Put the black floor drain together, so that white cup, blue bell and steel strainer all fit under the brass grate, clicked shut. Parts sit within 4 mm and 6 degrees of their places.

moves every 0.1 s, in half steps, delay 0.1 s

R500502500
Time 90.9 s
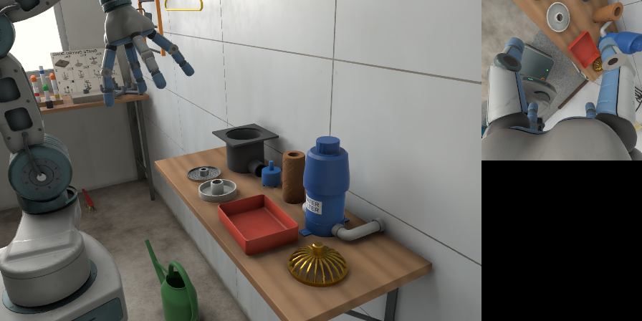C522 R448541461529595491542479412160t500407658i593500658m500593658r407500658e386509428

B505500500
B518500500
B530500500
B534500500
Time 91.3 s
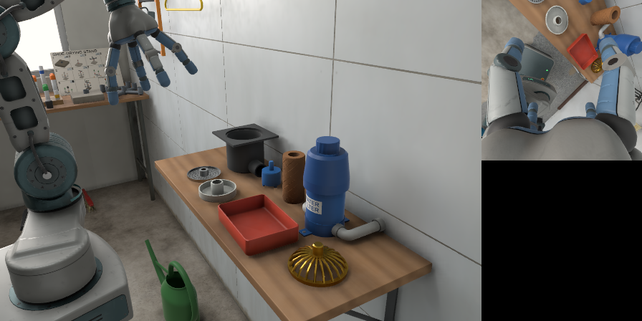C522 R451540464530595491542479412160t500407658i593500658m500593658r407500658e389509430

B526500500
hold
hold
R497502498t500501500i499500500m500499500r501500500 B500500500
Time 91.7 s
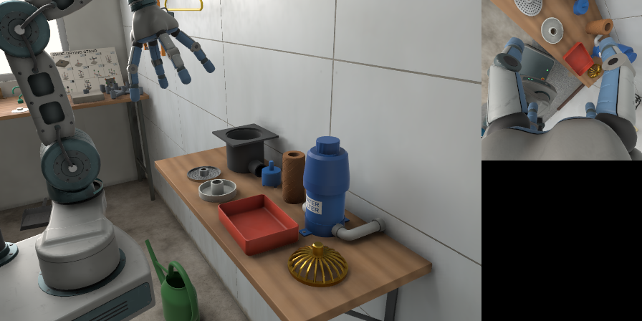C522 R458541470529595491542478412160t500407658i593500658m500593658r407500658e397509437

R502508504500498503500t500512500i488500500m500488500r512500500
R504514508504494505500
R500522510507488508500t500511500i489500500m500489500r511500500
R499532517510482510500t500510499i490500499m500490499r510500499
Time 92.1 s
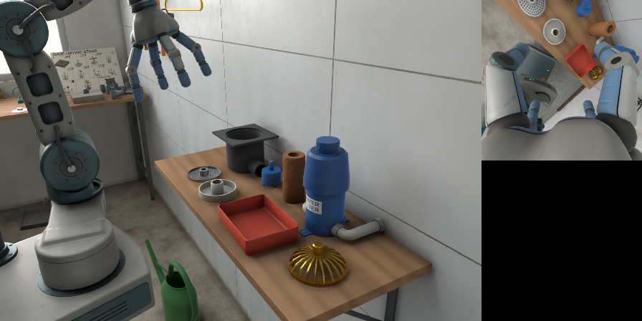C522 R458542471527596493546481413146t500418658i583500658m500583658r417500658e397509437

R503544525513478515500t500511500i489500500m500489500r511500500
R502550527516474515500t500511500i489500500m500489500r511500500
R503548525517474511500t500512500i489500500m500489500r511500500
R507544523516476505500t500511500i489500500m500489500r511500500e509498485
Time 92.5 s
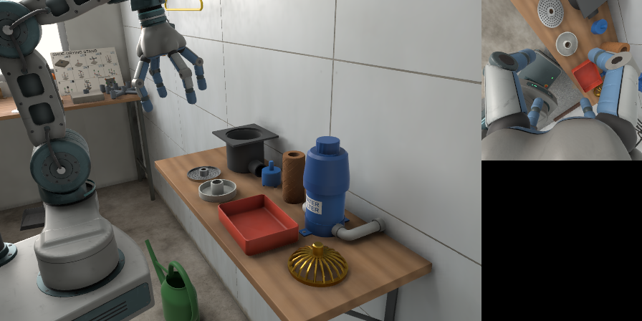C522 R459552477517598507561495421122t500430658i571500658m500571658r429500658e394509436

R509546522516478505500t500511500i489500500m500489500r511500500e515500484
R510554520519474502500t500512500i489500500m500489500r511500500e498502483
R518564526521472496500t500512500i489500500m500489500r511500500e484500488
R522572524520472490500t500512500i488500500m500488500r512500500e481500488
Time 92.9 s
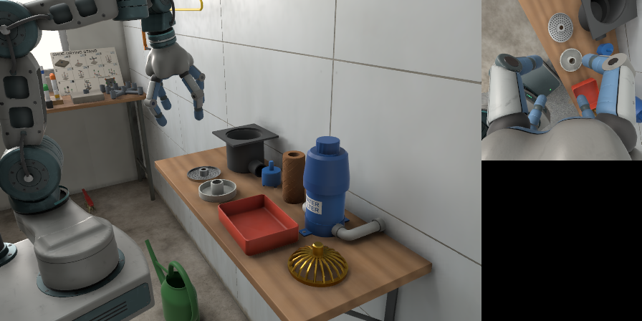C522 R461562482512597522575506434095t500444658i559500658m500559658r441500658e395509434

R524574518518472483500t500512500i488500500m500488500r512500500
R526576512511474476500t500512500i488500500m500488500r512500500
R529576505505476471500t500513500i487500500m500487500r513500500
R530572498499478469500t500511500i487500500m500487500r513500500
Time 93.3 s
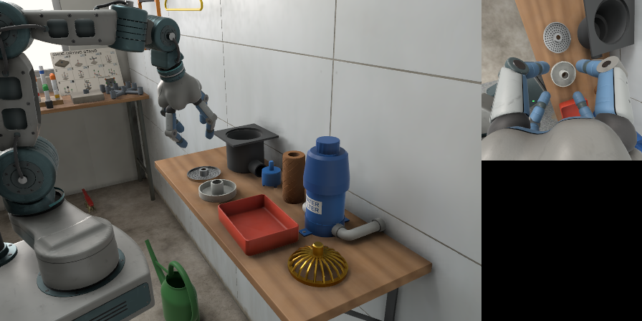C522 R466578486518592535587502451067t500459658i546500658m500546658r454500658e393509432

R526566492494480468500t500506500i488500500m500488500r512500500
R521560489490482470500t500503500i494500500m500494500r506500500
R518552486488484473500t500503499i497500499m500497499r503500499
R514542488487488477500t500501500i498500500m500498500r502500500
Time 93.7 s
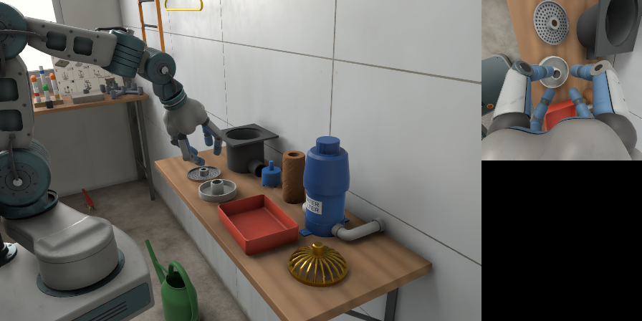C522 R472591484532588534591480464047t500468658i534500658m500534658r466500658e392509430

R510532490489492481500
R505522494493494490500
R504512495495496494500i499500500m500499500r501500500
hold
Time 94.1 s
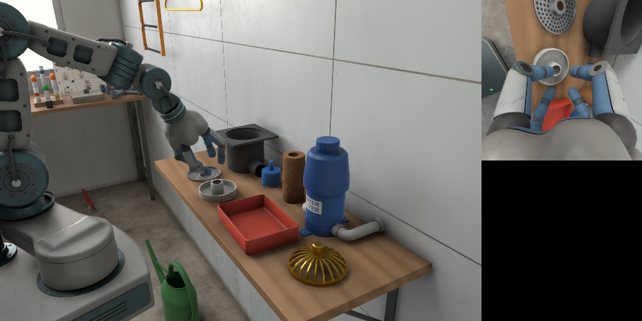C522 R474597482540587530591468472045t500468658i532500658m500532658r468500658e392509430

R500504500
hold
hold
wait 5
R502508501495500506500
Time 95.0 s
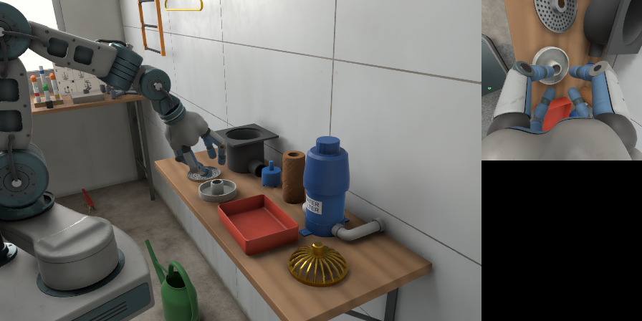C522 R474597482541586530590467472044t500468658i532500658m500532658r468500658e392509430

R505514504490500513500
R510520507485500519500
R513522510482500524500
R514522511481500528500
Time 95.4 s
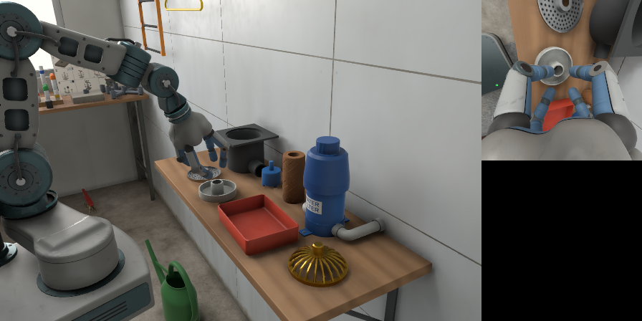C522 R475599483533591524593473474044t500468658i532500658m500532658r468500658e397510434

R516520512480500530500
R514518511479500527500
R513520510482500524500
R510520507486500522500
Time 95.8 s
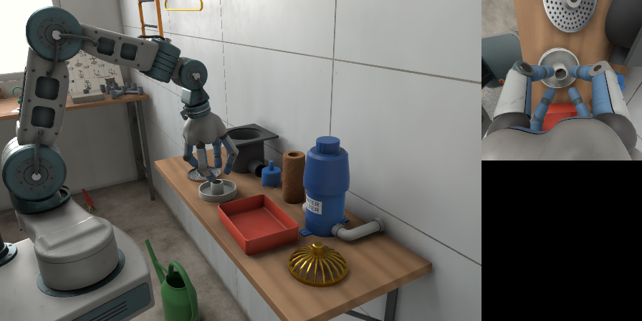C522 R478603485514599509597489477044t500468658i532500658m500532658r468500658e411513444

R506520505488500519500
R502526501491500511500
R500530500e515518509
R500526500e504514501
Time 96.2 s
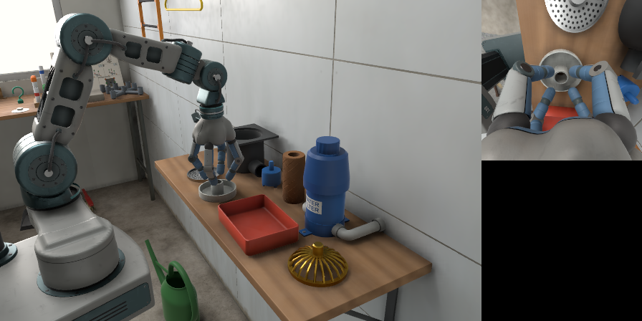C522 R479608486500600500597500478044t500468658i532500658m500532658r468500658e421516451

R500518500e500502500
Re500500500
R501506498
hold
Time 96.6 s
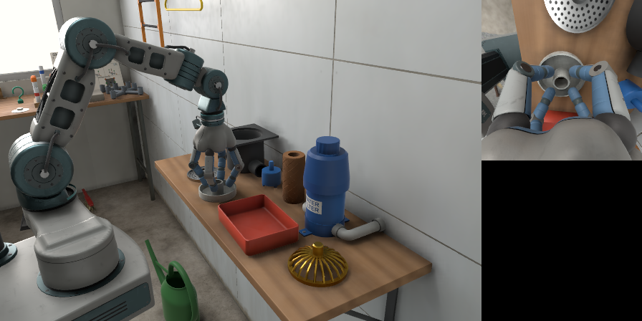C522 R479612486500600500597500477044t500468658i532500658m500532658r468500658e422518452

hold
hold
hold
Rt500506500i494500500m500494500r506500500
hold
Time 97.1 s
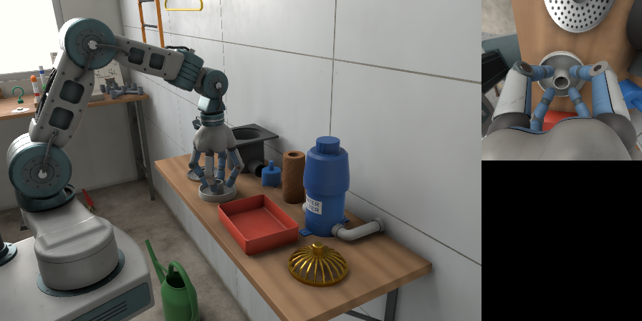C522 R479612485500600500597500478044t500468658i532500658m500532658r468500658e422518451

Rt500506500i494500500m500494500r506500500
Rt500506500i494500500m500494500r506500500
Rt500506500i494500500m500494500r506500500
Rt500501500i499500500m500497500r506500500
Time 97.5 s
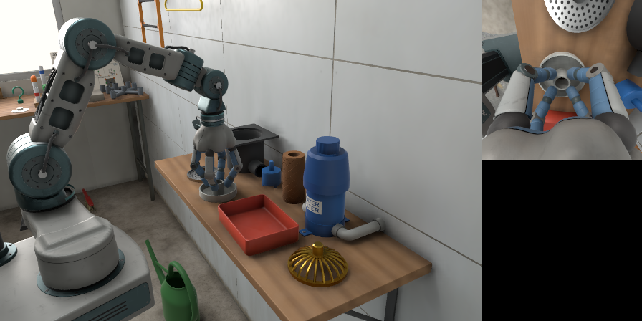C522 R479612485500600500597500478032t500475658i526500658m500526658r475500658e422518451

Rt500504498i494500497m500494497r506500497
Rt500509495i487500493m500487493r512500493
Rt500513493i480500490m500481490r518500490
Rt500513494m500481491r519500491
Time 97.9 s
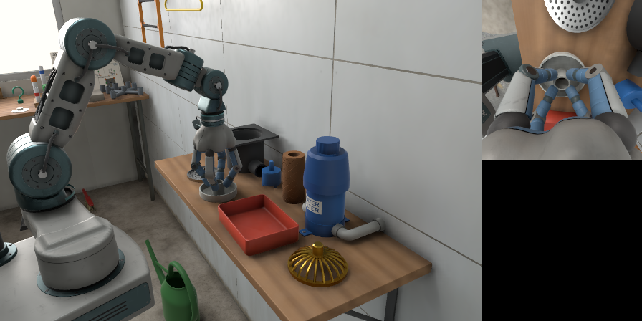C522 R479612485500600500597500478028t500477657i524500658m500524658r477500658e422518451

Rm500481491r518500491
Rt500512495
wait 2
R500496500
R500486500
R500472500
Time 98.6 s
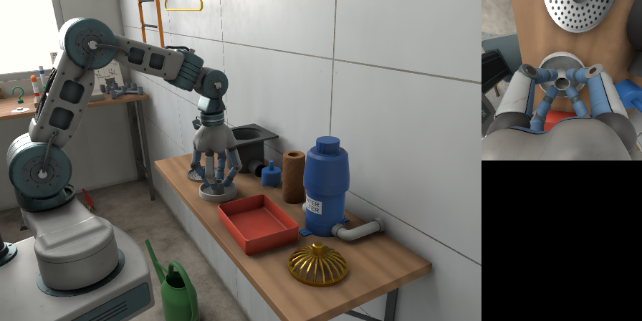C522 R479611485500600500597500478027t500477657i524500657m500524657r477500657e421518451

R502458501
R502440504
R504426508500502500500
R505416516
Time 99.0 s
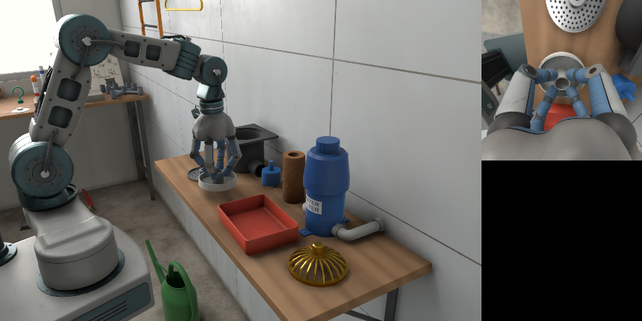C522 R479602486501600500597499478027t500477657i524500657m500524657r477500657e419516450

R511412529500504500500
R519418545
R526432558499504502500
R534454574499504502500
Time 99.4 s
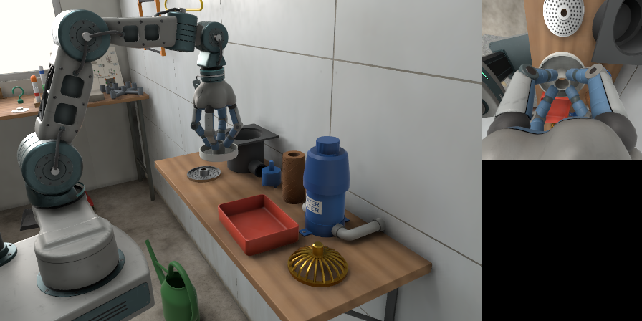C522 R481583492501600500597499475027t500477657i524500657m500524657r477500657e420514452

R538472588502506501500e562536563
R541492595
R541506595500504500500e570552567
R540514586500504500500e566550561
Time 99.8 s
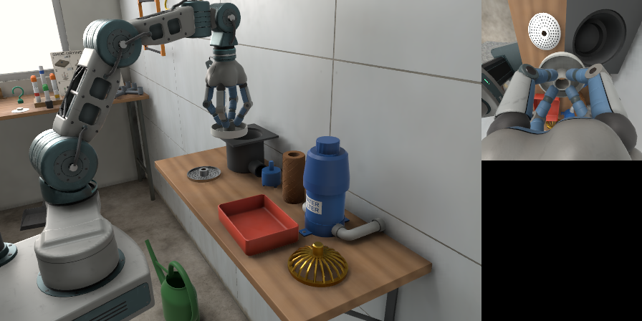C522 R488576509500600500596500472027t500477657i524500657m500524657r477500657e432520464

R534520577e557544557
R524522564501502498500e544532544
R521520549e533530533
R514516531
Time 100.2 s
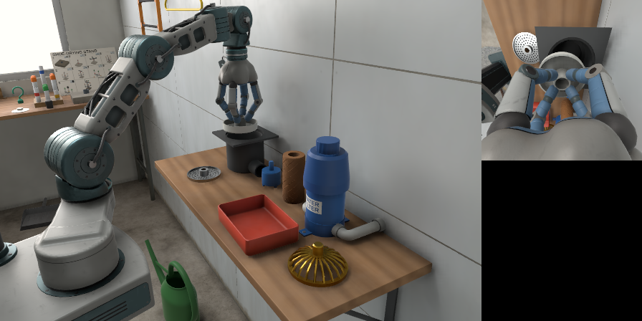C522 R496579525500600499595499470027t500477657i524500657m500524657r477500657e446530476

R507512518
R504508508
hold
hold
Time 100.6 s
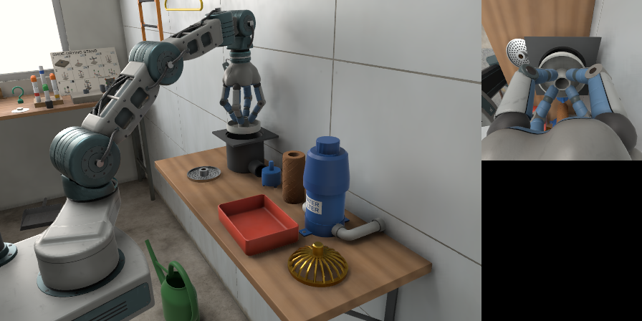C522 R498581530501600500595499470027t500477657i524500657m500524657r477500657e449533479

hold
R500506500
R502512501
R502520501
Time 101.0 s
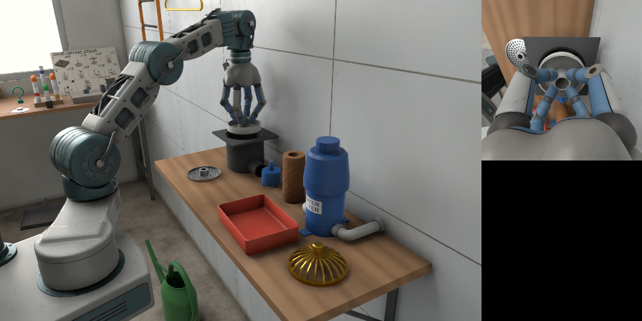C522 R498581530501600500595499470027t500477657i524500657m500524657r477500657e449533479

R501526498
R501536498
R500542500
R500546500
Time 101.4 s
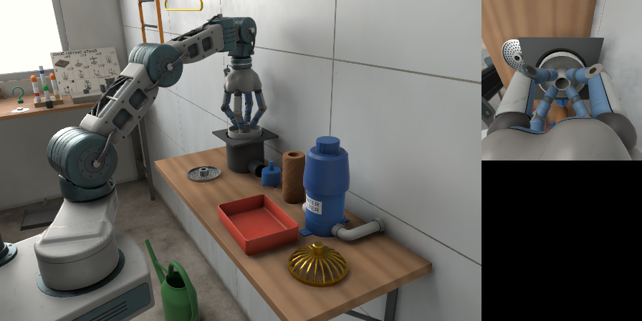C522 R498587530501600500595499470027t500477657i524500657m500524657r477500657e448534479

R500546500e491470498
R500548500
R501544498
R500532500
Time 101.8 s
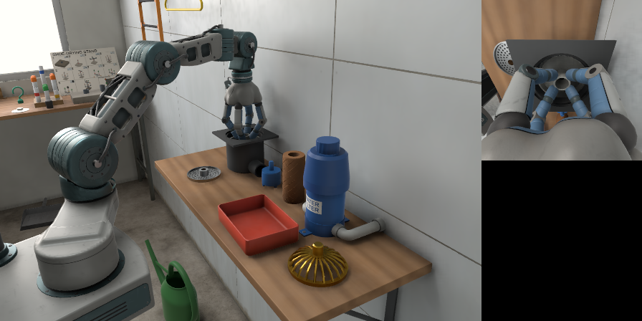C522 R498596530500600500595500469027t500477657i523500657m500523657r477500657e447532479

R501516498
hold
R500502500
hold
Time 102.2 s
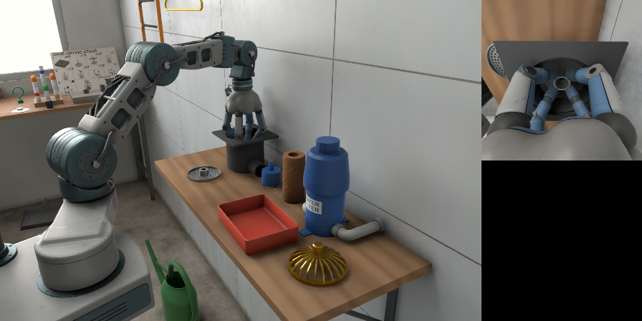C522 R498600530501600500595499470027t500477657i523500657m500523657r477500657e447533479

R500502500
Rt500509496i486500494m501485493r514500494
R500502500500502500500t500503499i495500498m500495498r505500498
Rt500499500i501500500m500501500r499500500
Rt500497500i503500500m500503500r497500500
Rm500503500
R502498501
